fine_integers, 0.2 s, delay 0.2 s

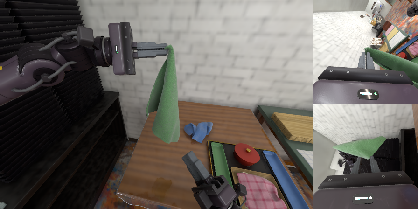R 361 -32 937, 66 67 35, 23 27 -94, 26. L 464 74 1213, 27 -96 2, -40 -14 -91, 2. Base. Head 12 36. Camera 139 19 1285, 79 17 -59, 21 -98 0
36082,-3193,93731,-11406,4840,-6602,2556,46397,7368,121279,7391,-19832,21606,237,0,0,0,2108,6286

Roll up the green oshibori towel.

35366,-2554,94129,-9701,6493,-4614,2556,46395,7006,121470,7841,-19909,21864,375,1,-10,-1,2105,6292
